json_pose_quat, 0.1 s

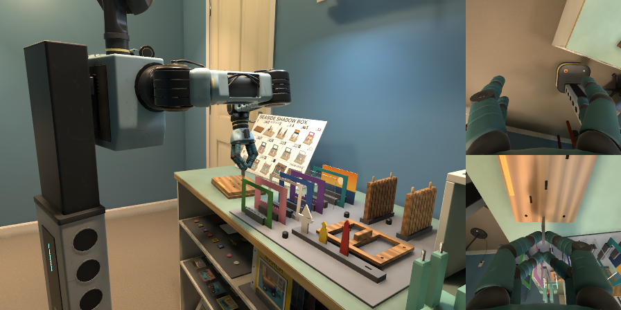R 445 -131 937, -14 -32 -94, 92 -38 0, 0, tips 19 -7 131, 19 8 131, -19 6 131, -19 -6 130. L 385 422 1132, 0 0 -100, 0 -100 0, 112, tips 19 66 131, 19 -66 131, -19 -66 131, -19 66 131. Base. Camera -343 -822 1203, 70 68 -21, 69 -72 2
{"right": {"position": [0.445, -0.131, 0.937], "rotation": [0.097, 0.817, 0.548, -0.150], "gripper": 0.000, "thumb": [0.019, -0.007, 0.131], "index": [0.019, 0.008, 0.131], "middle": [-0.019, 0.006, 0.131], "ring": [-0.019, -0.006, 0.130]}, "left": {"position": [0.385, 0.422, 1.132], "rotation": [0.000, 1.000, 0.000, -0.001], "gripper": 0.112, "thumb": [0.019, 0.066, 0.131], "index": [0.019, -0.066, 0.131], "middle": [-0.019, -0.066, 0.131], "ring": [-0.019, 0.066, 0.131]}, "base": [0.000, 0.000, 0.000]}

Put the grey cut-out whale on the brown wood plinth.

{"right": {"position": [0.465, -0.071, 0.919], "rotation": [0.097, 0.822, 0.542, -0.147], "thumb": [0.019, -0.001, 0.128], "index": [0.019, -0.002, 0.127], "middle": [-0.019, -0.002, 0.127], "ring": [-0.019, 0.002, 0.127]}, "left": {"rotation": [0.000, 1.000, 0.000, 0.000]}}
